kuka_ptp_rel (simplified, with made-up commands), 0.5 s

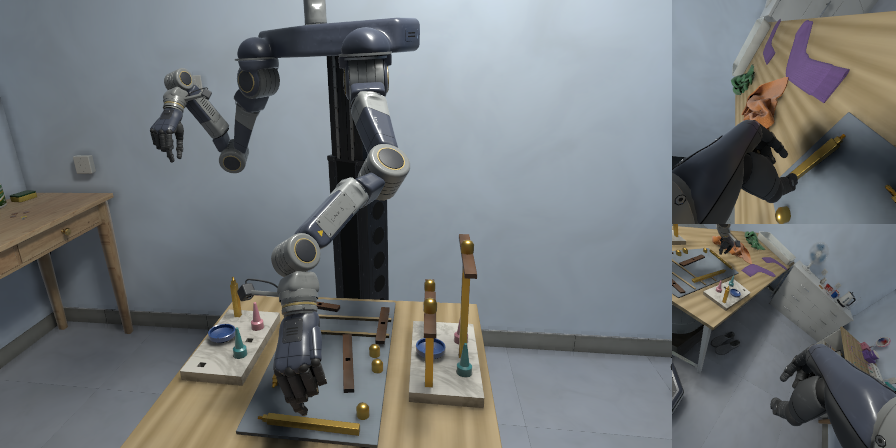R joints 83 36 -39 124 69 -115 -25, 331 -328 327, 0 -1 -100, 86 50 -1, 15, tips 15 26 124, 15 68 125, 6 43 74, -10 41 66, -21 39 59. L joints 42 56 -71 34 21 -45 35, 620 503 67, -12 21 -97, -87 -49 0, 15, tips 15 -26 124, 15 -68 126, 7 -44 74, -10 -40 66, -21 -39 60. Torso joints 667. Base. Camera 1044 996 605, -68 -65 -34, -67 74 -5

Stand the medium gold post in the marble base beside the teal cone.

R: PTP_REL {A1 -0.12, A2 -0.01, A3 0.15, A4 -0.01, A5 -0.02, A6 -0.08, A7 0.00}
R: GRIP(15.0)
L: PTP_REL {A1 -3.05, A2 -0.45, A3 0.79, A4 -6.37, A5 0.19, A6 4.44, A7 -0.06}
L: GRIP(15.0)
